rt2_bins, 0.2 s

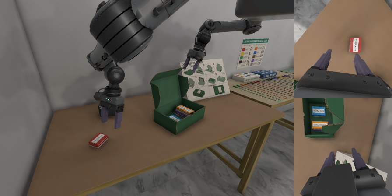R 374 -202 245, 18 37 -91, 98 0 19, 56. L 414 404 113, -3 23 -97, 99 16 1, 71. Base. Camera -57 675 461, 62 -67 -41, -73 -68 -1

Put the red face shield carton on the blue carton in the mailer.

0 128 128 128 128 128 128 104 152 148 114 127 130 157 62 128 128 128
